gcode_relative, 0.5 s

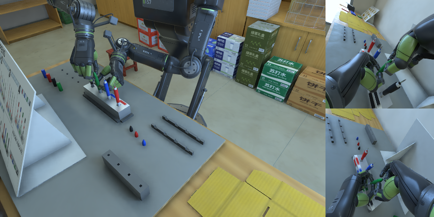R 508 -5 940, -4 1 -100, 87 50 -3, 8, tips 17 31 107, 18 64 108, 7 43 74, -10 40 66, -21 39 60. L 511 -3 898, 88 -27 -39, -30 -96 0, 1, tips 18 -35 107, 19 -56 108, 6 -46 61, -10 -44 54, -22 -43 50. Base. Camera 917 564 1361, -62 -42 -66, -54 84 -3

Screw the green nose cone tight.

T1 G91 G1 X0.2 Y1.5 Z0.3 A1.2 B-1.3 C43.5 S7.6
T2 G91 G1 X0.0 Y0.0 Z0.0 A0.0 B0.0 C0.0 S0.1
T2 M100 (thumb) 2.9 -13.3 -10.9
T2 M100 (index) 2.9 8.7 -11.6
T2 M100 (middle) 0.0 0.1 1.2
T2 M100 (ring) 0.1 -0.1 1.1
